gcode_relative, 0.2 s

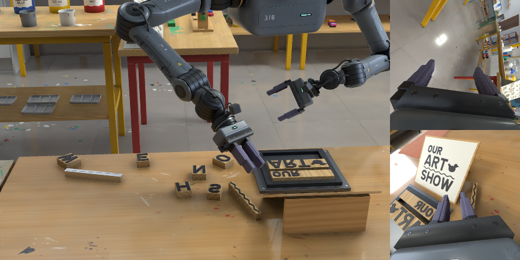R 607 -324 93, 74 35 -57, 43 -91 -1, 27. L 114 -42 42, -32 -81 -49, -70 -15 70, 94. Base. Camera 1776 -815 760, -88 25 -41, 28 96 -1

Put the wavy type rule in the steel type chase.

T1 G91 G1 X19.5 Y-22.2 Z-2.3 A-0.8 B1.7 C-11.7 S27.4
